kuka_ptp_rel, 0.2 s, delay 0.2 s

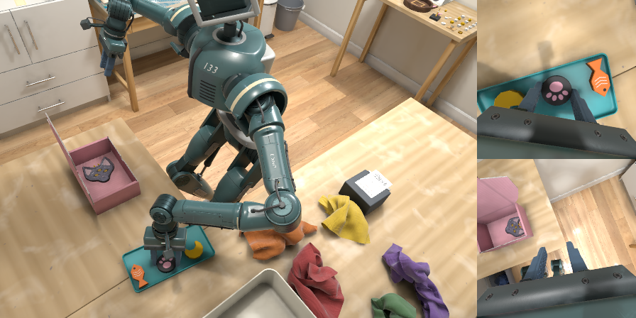R joints 87 67 -60 139 -92 102 -110, 358 -241 255, 38 0 -92, -2 -100 0, 39. L joints 64 71 -83 111 -119 80 -76, 419 382 18, 13 22 -97, 86 -50 0, 55. Torso joints 349. Base. Camera 529 787 985, -39 -51 -76, -86 51 10

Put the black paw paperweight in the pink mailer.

L: PTP_REL {A1 3.47, A2 1.16, A3 2.82, A4 2.25, A5 3.72, A6 5.26, A7 -1.18}
L: GRIP(46.6)
